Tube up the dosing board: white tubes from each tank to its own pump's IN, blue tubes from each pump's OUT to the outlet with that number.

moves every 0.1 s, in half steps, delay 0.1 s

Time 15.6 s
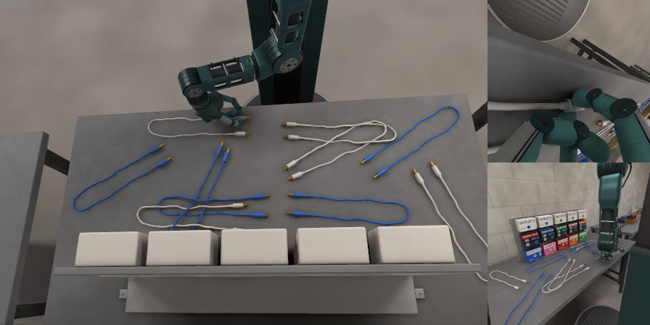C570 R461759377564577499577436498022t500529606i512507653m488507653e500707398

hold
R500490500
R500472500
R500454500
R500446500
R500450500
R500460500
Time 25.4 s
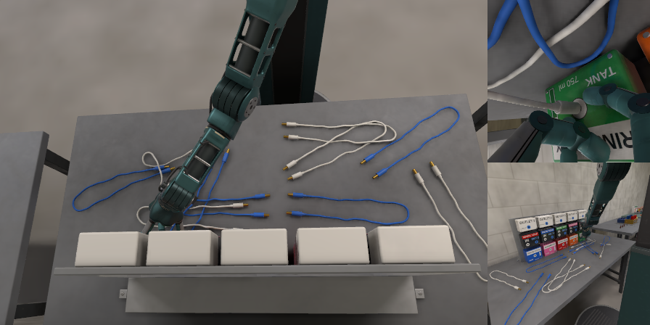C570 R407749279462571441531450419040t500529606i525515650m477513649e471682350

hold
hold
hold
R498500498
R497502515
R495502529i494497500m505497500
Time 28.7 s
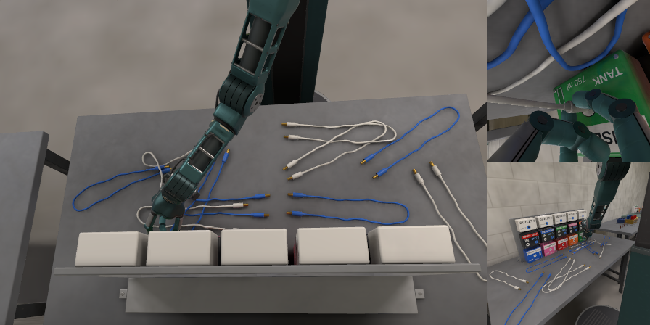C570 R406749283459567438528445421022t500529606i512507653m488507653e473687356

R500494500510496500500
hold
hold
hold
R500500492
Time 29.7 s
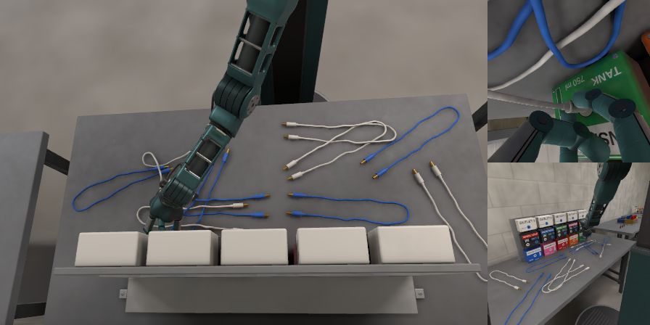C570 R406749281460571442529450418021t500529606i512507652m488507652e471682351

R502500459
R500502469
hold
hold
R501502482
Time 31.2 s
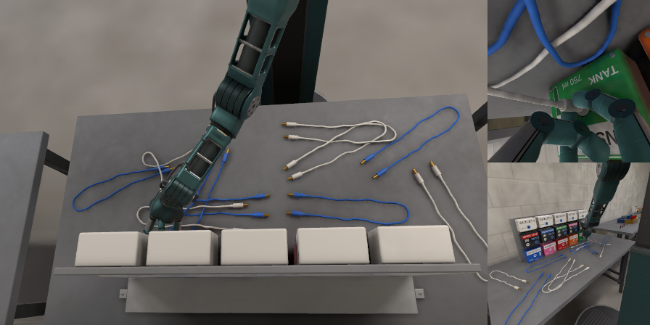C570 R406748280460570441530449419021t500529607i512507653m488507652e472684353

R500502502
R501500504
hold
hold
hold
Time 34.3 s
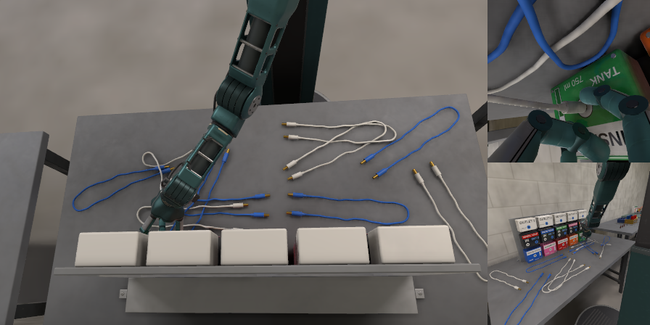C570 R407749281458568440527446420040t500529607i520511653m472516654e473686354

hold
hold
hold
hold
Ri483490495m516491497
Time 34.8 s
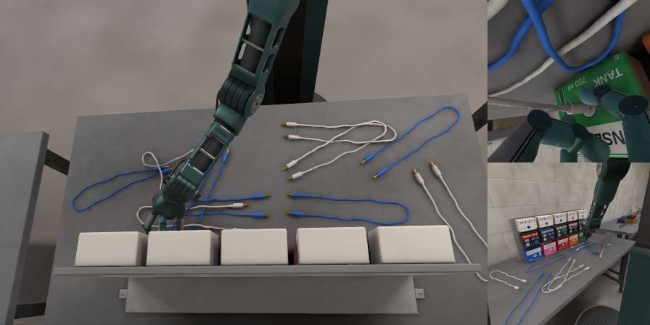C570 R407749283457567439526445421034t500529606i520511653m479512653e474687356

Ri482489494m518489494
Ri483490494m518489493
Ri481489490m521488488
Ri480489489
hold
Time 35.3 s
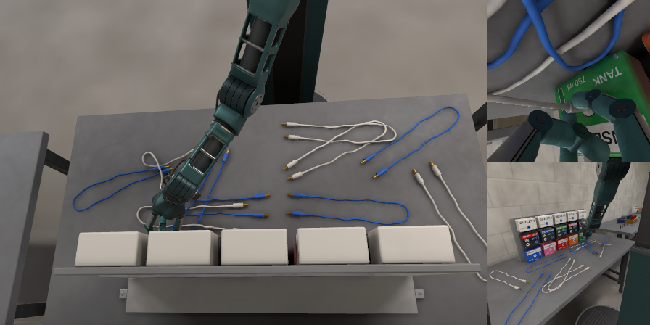C570 R407749283457567439526445421021t500529607i511506652m487508653e474687356

Rm521488487
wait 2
R500500502504498499500
R500498502506498499500
R501496504508498499500
R503496504508500499500
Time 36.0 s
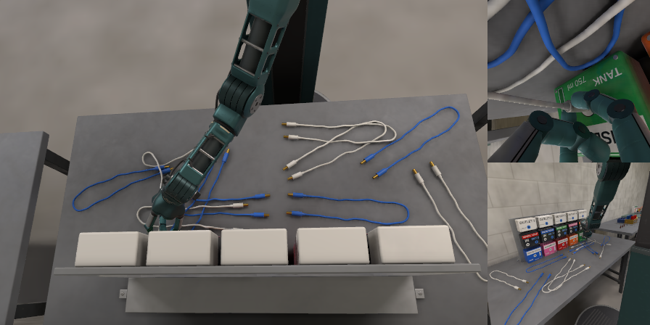C570 R407749283458569441527447419021t500529606i510506652m487508653e474687355

hold
hold
hold
R500498490
R500498480
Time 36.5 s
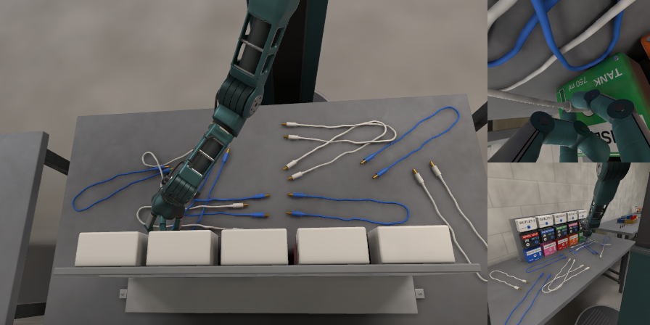C570 R407749283458571443526449418021t500529606i511506652m487507653e473686355

R501500473
R501502473
R502500465
R500502459498496500500
R500500459
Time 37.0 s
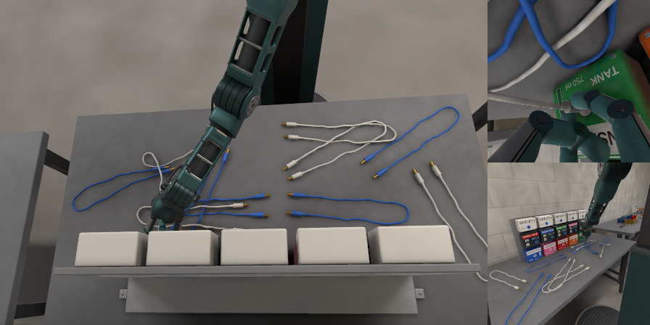C570 R407748279458571443526449418020t500529606i510506652m488507652e471681349

hold
hold
hold
R499504484
R500504490
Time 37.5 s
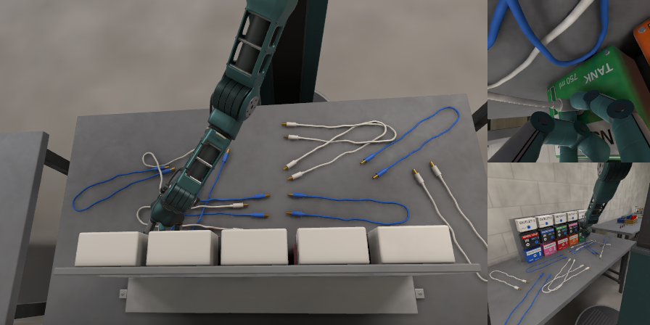C570 R407748279458571443527449418020t500529606i510506652m488507652e471680349

R501504496
R500506502
R499506506500500500500
R498506509
hold
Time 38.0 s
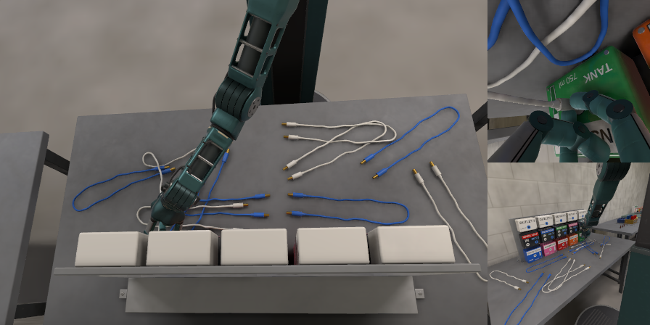C570 R407748279458570442527449419020t500529606i509505652m488507652e472683351

hold
hold
hold
hold
R497506494
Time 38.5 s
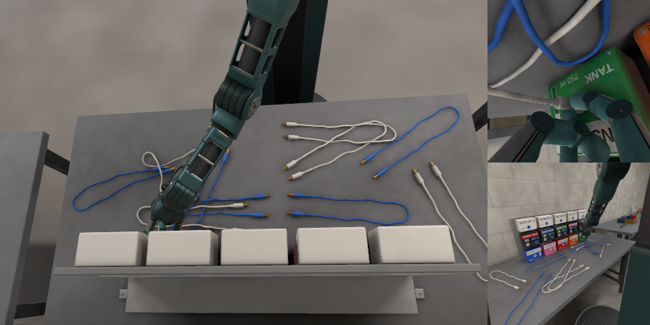C570 R407748280458570442527449419019t500529606i509505652m488507652e472683352

R497506486
R497506486
R496508491
hold
hold
R498508490i499500497m502499497
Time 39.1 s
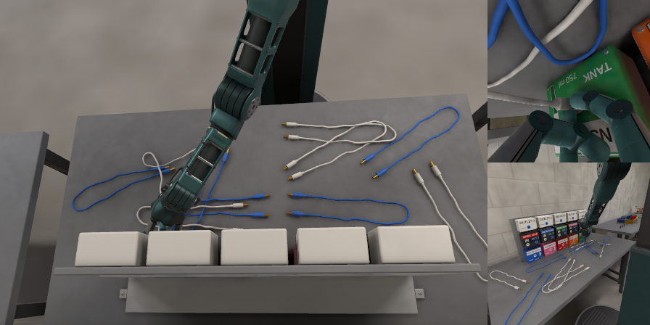C570 R407747279458570443527449418019t500529606i509505652m488507652e472682350

Ri512507499m488507499
Ri512507499m488507498
Ri512507499m488507498
Ri516509501m484509501
Ri520512503m485509504
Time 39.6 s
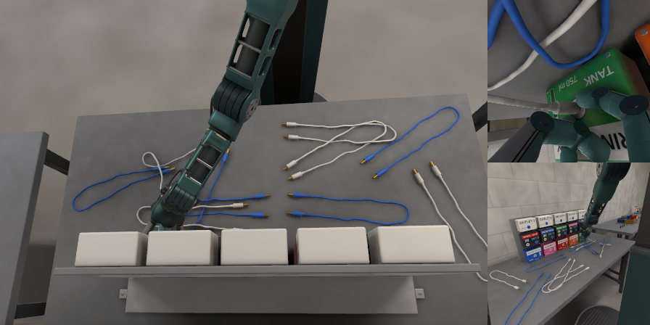C570 R407749278458571443527449418035t500529606i519511648m478513648e471681349

Ri521512506m493504506
Ri512507506m505497504
Ri502501505m512493503
Ri495497504m512493502
Ri491495503m507496499
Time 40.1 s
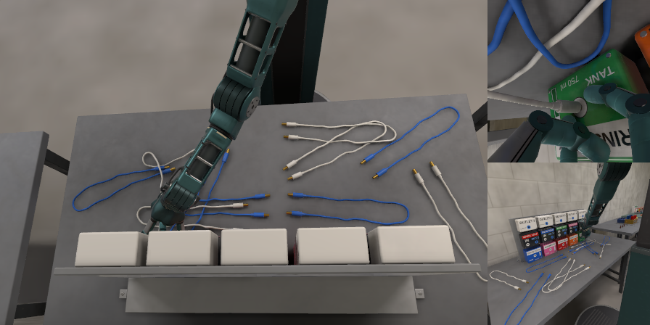C570 R408749279459571443527450418034t500529606i522512652m482510654e472682350

Ri493496502m500500498
R495500493m495503496
R496500509i504502500m491505497
R495500525i511507498m489506497
R495504538i511507498m494504500
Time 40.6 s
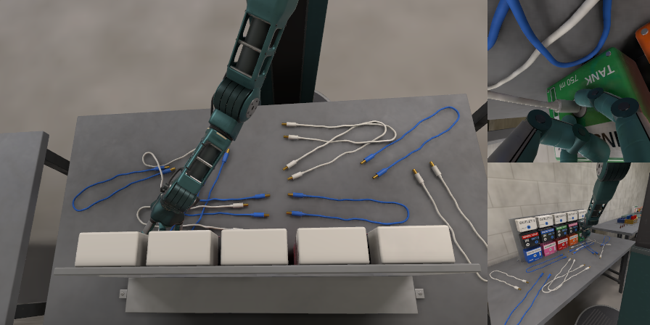C570 R407749280459571443527449418035t500529606i518510653m477514650e472684352

R494502536i505503499m501499502
R496502523i499500501m505497503
Ri497498501
hold
hold
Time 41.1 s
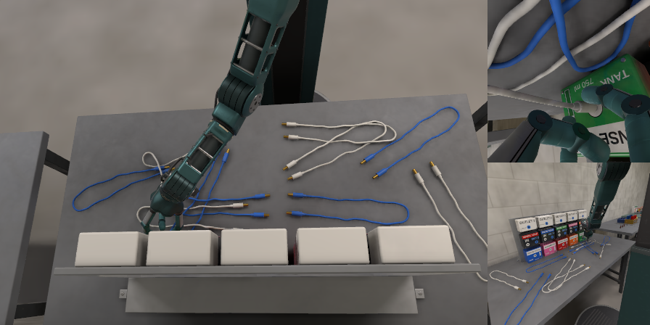C570 R406749285458571443527449418036t500529606i521512652m479512652e473687356

R501500496496500501500
R502500491494500501500
R504502487492500500500
R504502487494500499500
R502500491
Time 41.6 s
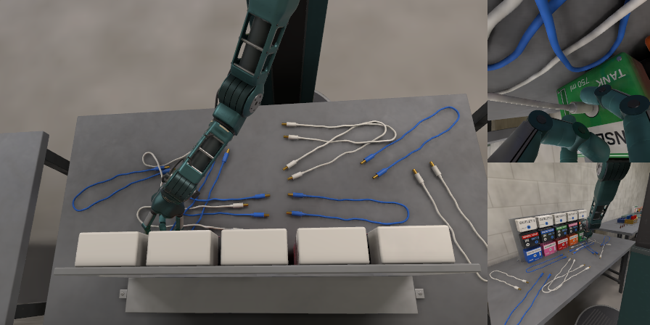C570 R406749283458568440527446420035t500529607i521512652m479512652e473687356

R501500496498500500500
R500500500
hold
R500500502500502500500
R502500502500508500500
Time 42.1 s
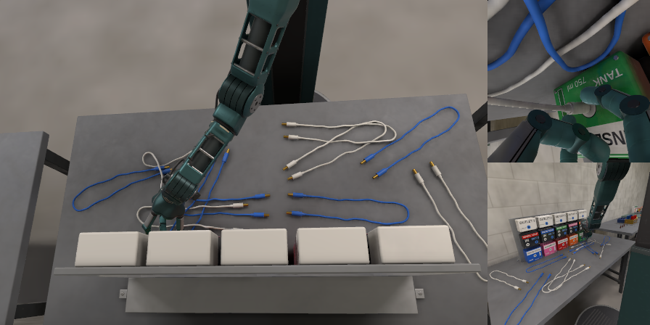C570 R407749283458567439527445421035t500529607i521512652m479512652e474687356

R505500503500514500500
hold
hold
hold
hold
Ri492495500m509495500
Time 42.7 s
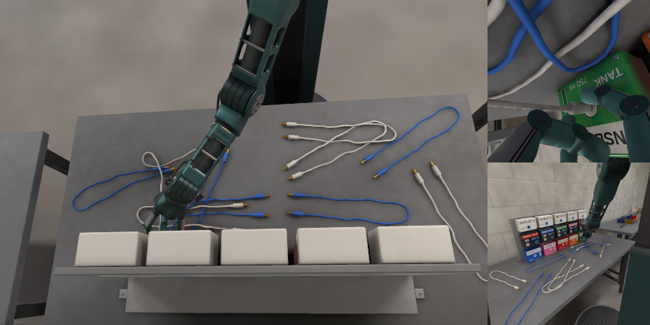C570 R407749283454567442522445420035t500529606i521512652m479512652e474687355

Ri482490495m517490495
Ri481489493m518489494
R502500502i485491493m519489491
Ri479488488m521488488
Ri479488487
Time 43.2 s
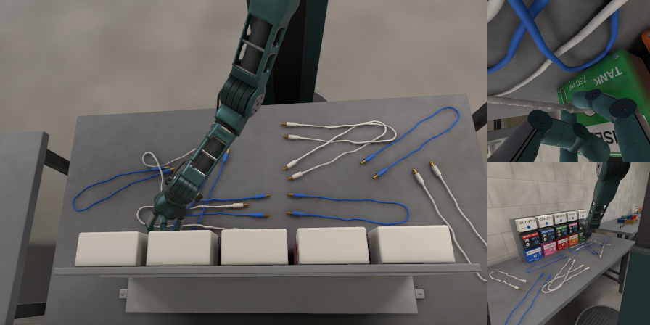C570 R407749283454567441522445420022t500529607i511507652m487507653e474687356

hold
R500502502
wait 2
R498502500500490500500
R498500500502480500500
R498498500502476500500
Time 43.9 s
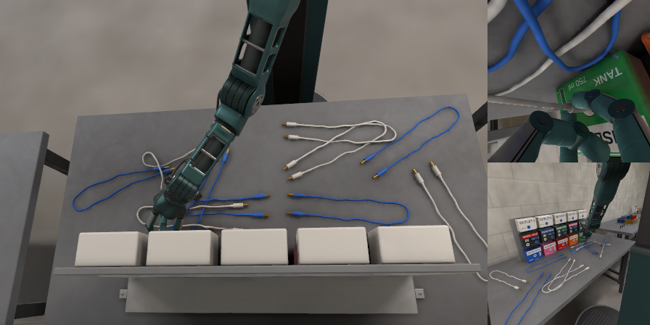C570 R407749283458567439527445421021t500529606i511506652m487507653e474688357

R496498501504474499500
R498498498504474499500
R498498498502474500500
R500498498502474500500
R501498496502476500500
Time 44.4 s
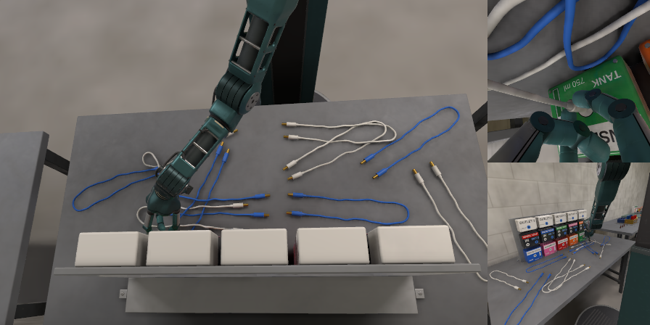C570 R406749283471569433542446427021t500529607i512507653m488507652e472688358

R503498495502484500500
R506498497500492500500
hold
hold
R506500489
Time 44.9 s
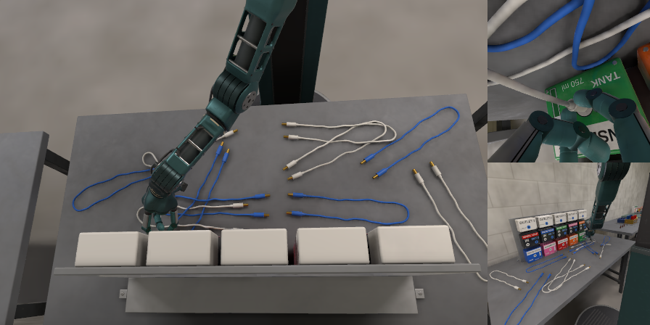C570 R406748283477569432547447430022t500529606i513508654m489506652e470687359

R506500478
R507498472
R508500468
R507500460
R506500458
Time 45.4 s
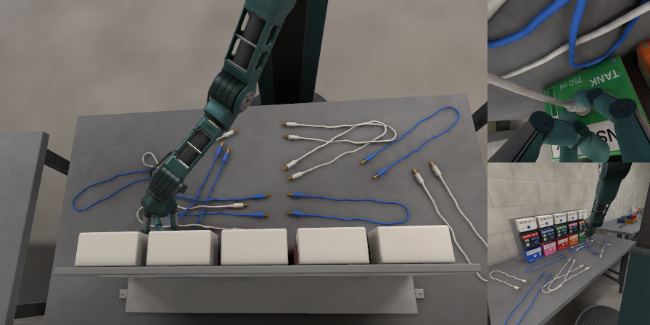C570 R405748280477570432547447429021t500529607i513508653m489506652e469684356

R507500464
hold
hold
R507500484
R507500497
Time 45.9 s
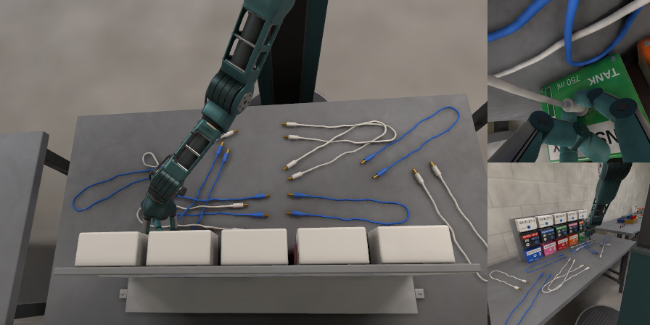C570 R405748280477570432547447429021t500529606i513508653m490506651e468684355

R507500497
hold
R507500495
hold
Ri496497496m501499497
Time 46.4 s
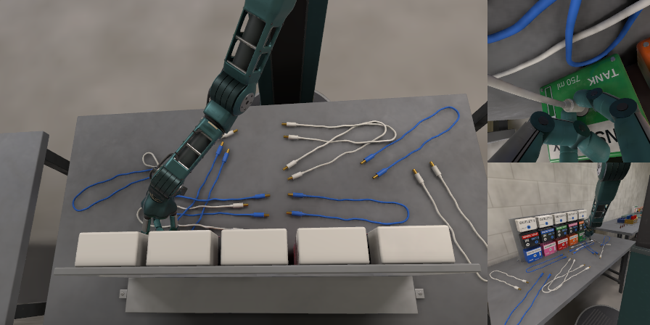C570 R405748280477569432548447430022t500529606i513508653m489506652e469685356

Ri514508499m488507498
Ri512507498
Ri515508500m489507497
Ri502501501m493504501
Ri496498502m493504505
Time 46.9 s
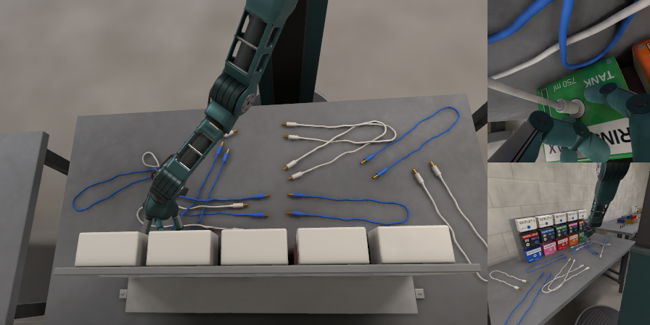C570 R407749280478569432548447430040t500529606i527515652m479512648e469685356

R498498498i494496501m499501505
Rm503498504
Rm504497504
hold
Rm500500502
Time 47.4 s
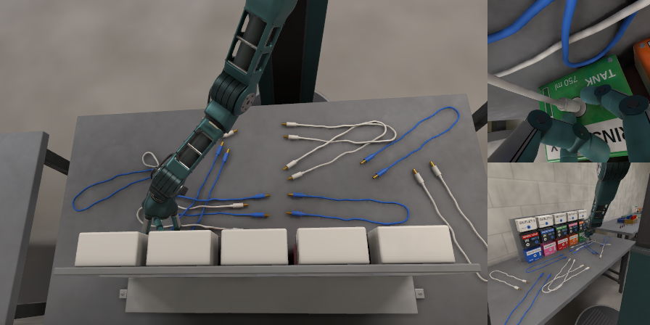C570 R406748280477569431548447430033t500529606i521512653m482510654e469685356

R502500498m496502499
Rm492505497
Rm488507497
R501500504500510500500m489507497
R501502508498522500500m488507499
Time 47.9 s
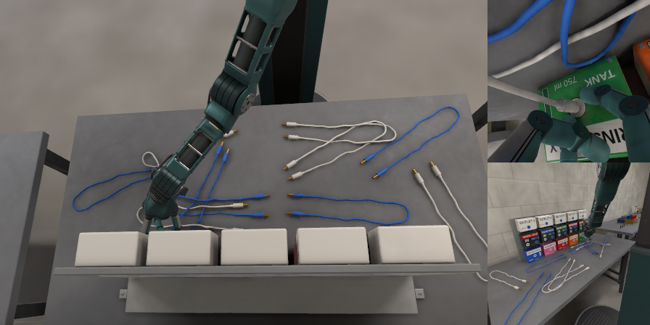C570 R406749280477569432548447430035t500529606i521512653m479512650e469685356

R502504510496528501500m492504502
R502504512496528501500m503498503
R502504512498528500500m508495503
R502504512498526500500m509495501
R501502508498516500500
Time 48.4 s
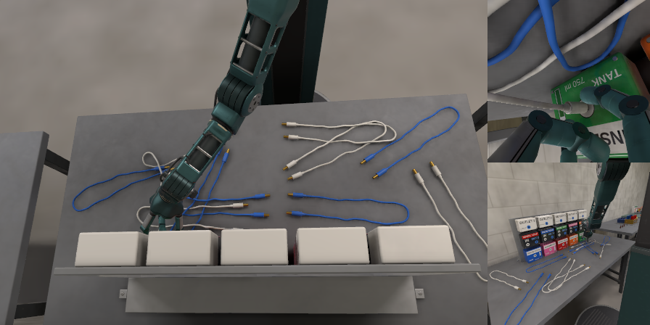C570 R406749283460567438528445421037t500529607i521512653m476514653e473687356

Rm503498500
hold
hold
Ri483490496m516491497
Ri481489494m518490495
Ri482490493m518489493
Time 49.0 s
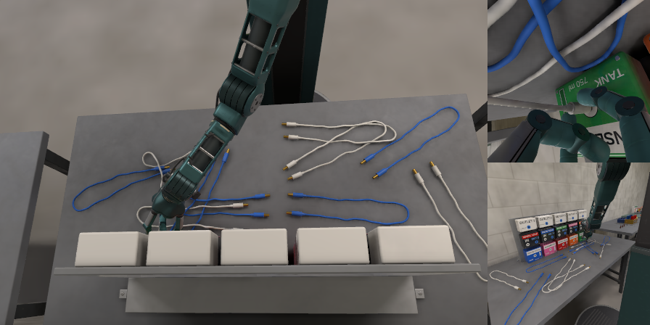C570 R406749283458567439527445421023t500529607i512507652m486508652e474688357

R500500500i480488488m521488489
Ri479488486m521488488
hold
hold
hold
hold
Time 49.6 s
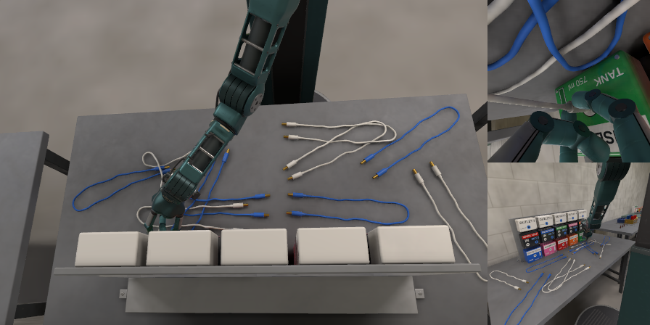C570 R406749283458567439527445421021t500529607i511506652m487507653e474688357

R500500500502492500500
R498498500504484499500
R498498500504478499500
R498498498504478501500
R500498498504478501500
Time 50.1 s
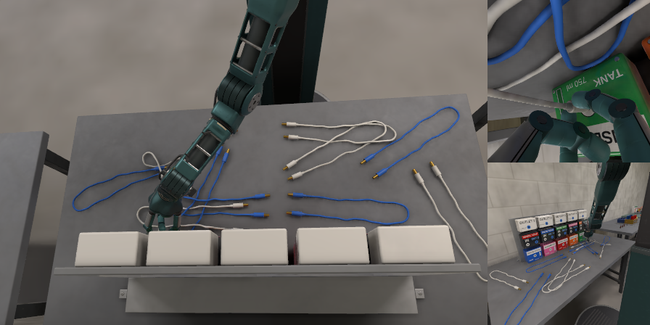C570 R406749283466569436537447424021t500529606i511507652m488507653e472688358

R500496498504480499500
R502498498502486500500
R504498497
hold
hold
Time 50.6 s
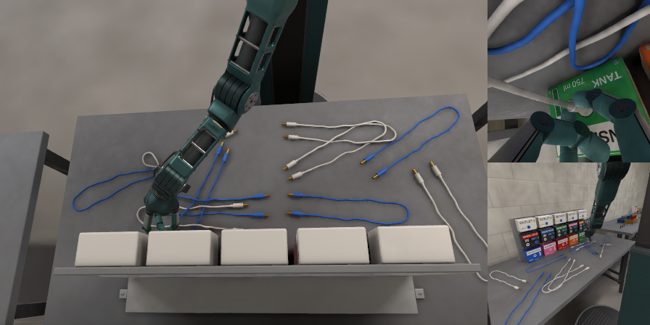C570 R406748283472570434544448427021t500529606i512507653m488507652e471687358

R504500489
R505500481
R505500483
R506500487
hold
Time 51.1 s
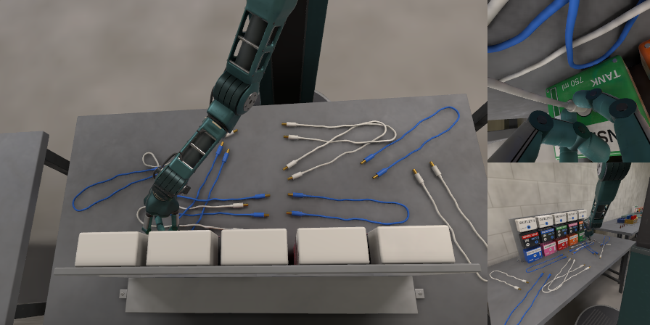C570 R406748282472570434543448426021t500529606i512507653m489506652e471686357

hold
Ri497498497m501499498
Ri513508500m488507499
Ri512507498m488507498
Ri514508499m488507497
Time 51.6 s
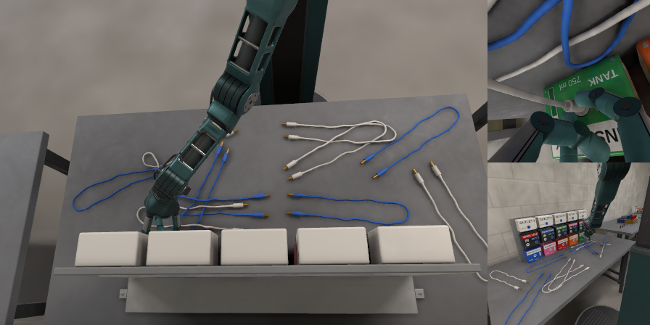C570 R407748281472570434544448427029t500529606i518510652m483510651e471686357

R498498498500500500500i503501501m495503501
R496498503i497498501m500500502
R496498503i495497501m503498503
hold
hold
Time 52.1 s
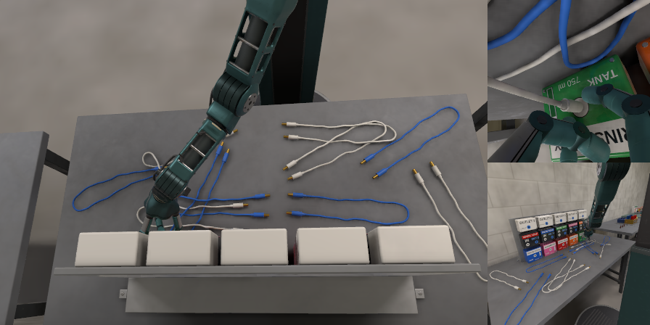C570 R406748281473570434544448427036t500529606i521512652m478513652e470686356

hold
hold
R500500510
R500502520
R499504527
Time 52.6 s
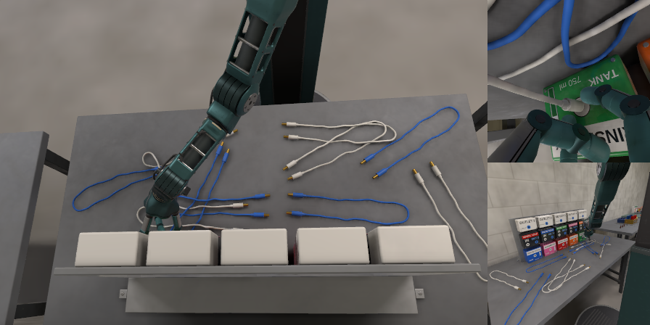C570 R406749282473570434544448427035t500530606i521512652m479512652e471687358

R499504527
R499502516
hold
hold
hold
Ri484491497m516491497
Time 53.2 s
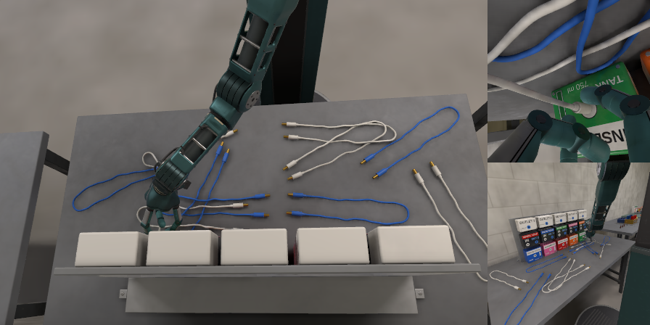C570 R406749286473570434544448427035t500529606i521512652m479512652e472689361

R500500500i476486486m524486486
Ri477487485m523487485
Ri481489485m522487483
Ri481489486m522488483
Rm522488482
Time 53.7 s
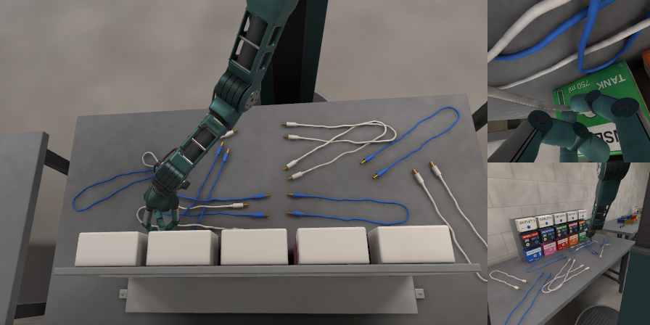C570 R405749286472570434543448427017t500529607i509505647m491505649e472689360

hold
hold
hold
R506502491
R506500480
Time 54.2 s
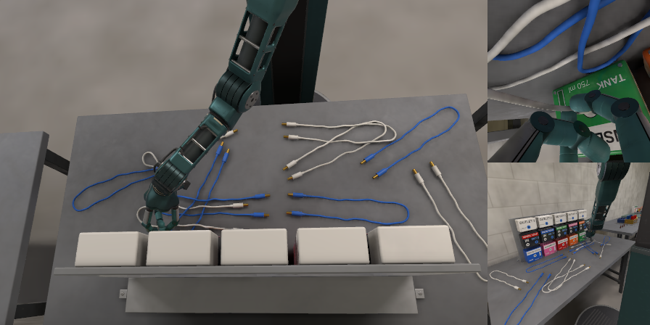C570 R405749286472570434543448426017t500529606i509505647m491505648e472689360

R505500475
R505500475i479488483
R506498466i479488482
R504498458
R504498458
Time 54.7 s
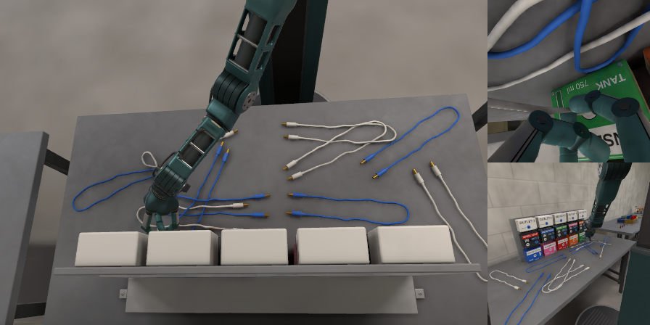C570 R405750284472571435542449425016t500529606i508505646m491505647e470686357

hold
hold
R505496464
R505496475
R507496484
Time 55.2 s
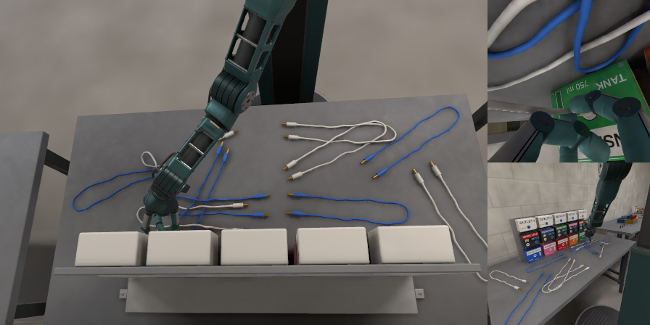C570 R405750283472571435543449426016t500529606i508505645m491505646e470686356

R507496493
R508496500
R507498505
R507498507i479488483
R507498507
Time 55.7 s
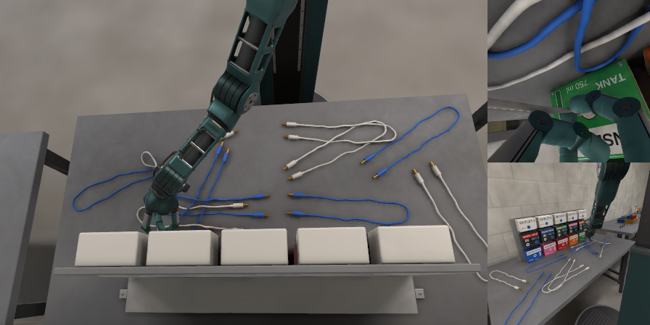C570 R405749284472570434543448426017t500529607i509505646m491505647e471688359

hold
R505498505
hold
R505498507i498499503m506497495
Ri512507507m489507498
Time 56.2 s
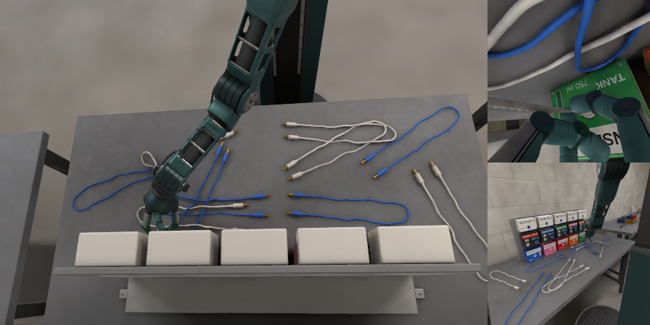C570 R405749284472570434543448427017t500529606i509505646m491505648e471688359

R505498505
Ri509505503m489507497
Rm492505504
Rm497502506
Rm502499505
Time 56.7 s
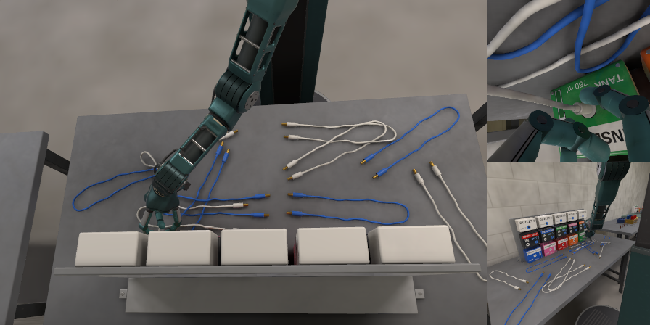C570 R406749285472570434544448427036t500529606i520512652m477513649e471688360

R502500500m502499503
Rm502499502
hold
hold
R503494506
R507484515
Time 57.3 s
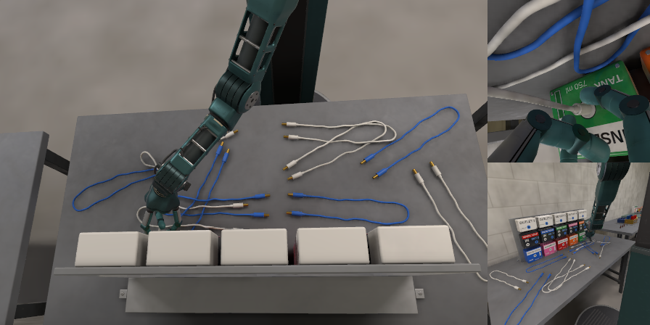C570 R406749285473570434544448427034t500529607i520512652m480512652e472689360

R514474522
R525468526502498498500
R544462528506490489500
R564456529510482480500
R582456525515472473500
